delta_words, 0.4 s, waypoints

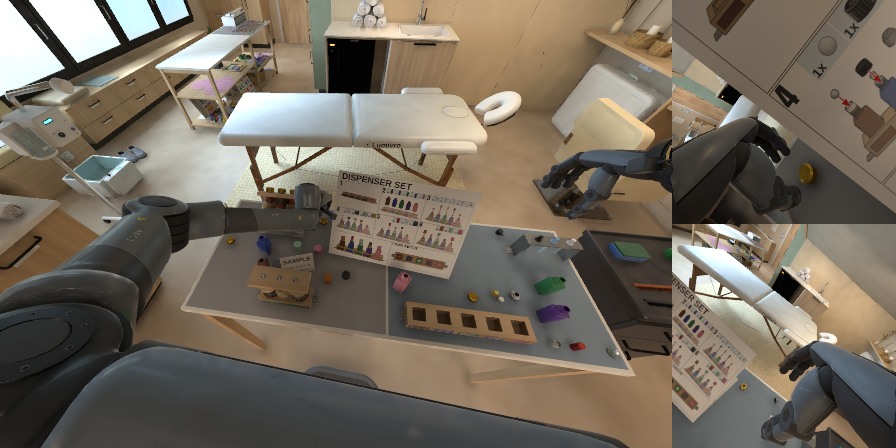R 467 332 324, 0 100 0, 9 0 100, 68, tips 17 4 124, 27 89 125, 6 89 125, -16 89 121. L -56 660 557, -15 99 6, -39 0 -92, 44, tips 16 -16 123, 26 -77 125, 6 -77 125, -13 -40 66. Base. Camera 1579, 0 79 61, 100 0 0

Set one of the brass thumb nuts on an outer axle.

R right 0 close 1t500500500i500501500m500500500r500500500 L right 8 down 39 near 4 open 1t500500500i500500500m500500500r500500500 B500500500
